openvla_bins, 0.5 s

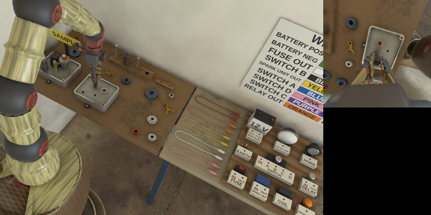R -310 -143 1350, -16 58 80, -14 79 -60, 17. Base. Camera 1169, 16 -56 -81

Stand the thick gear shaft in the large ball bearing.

127 128 129 128 128 128 62 128 128 128
